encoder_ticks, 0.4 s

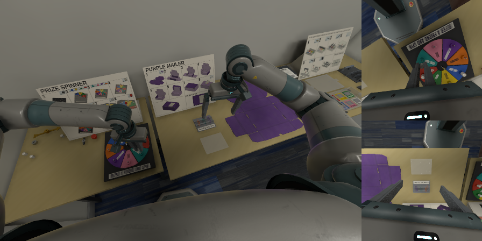R joints 53 46 -49 130 -103 115 -107, 462 -243 1019, 0 0 -100, 0 100 0, 128. L joints 76 37 -105 130 66 -80 85, 410 145 892, -1 1 -100, 20 98 0, 14. Torso joints 805. Base. Camera 125 -12 1518, 55 -9 -83, -17 -99 0
2649,2567,1486,3530,878,3353,826,128,2909,2473,854,3532,2798,1135,3018,14,805,0,0,2048

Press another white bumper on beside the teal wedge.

2649,2567,1486,3529,878,3352,826,128,2908,2476,852,3530,2796,1137,3014,0,805,0,0,2048
